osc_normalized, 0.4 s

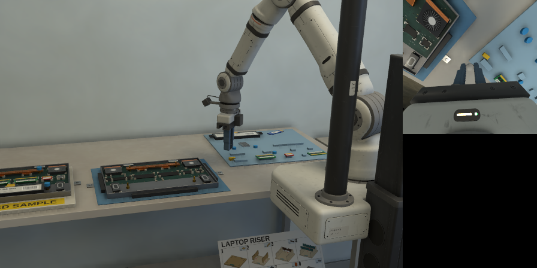R 498 208 896, 0 -1 -100, 76 -65 0, 19. Base. Camera -994 756 1430, 91 -28 -30, -28 -96 1

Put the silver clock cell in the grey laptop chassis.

[-0.211, 0.518, -0.026, 0.006, -0.001, 0.200, 0.77, 0.000, 0.000, 0.000]
